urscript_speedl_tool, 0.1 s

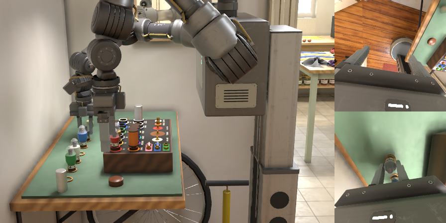R -345 591 1715, 0 100 0, 100 0 0, 31. L -151 370 1022, 0 100 0, -1 0 100, 110. Base. Camera 644, 0 29 96, 100 2 0

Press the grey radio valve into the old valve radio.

speedl(in_tool([0.000, 0.000, 0.000, 0.00, 0.00, 0.00]), a=5) # right
rq_move(207) # right
speedl(in_tool([0.000, 0.000, 0.000, 0.00, 0.00, 0.00]), a=5) # left
rq_move(0) # left
set_base([0.000, 0.000, 0.00])
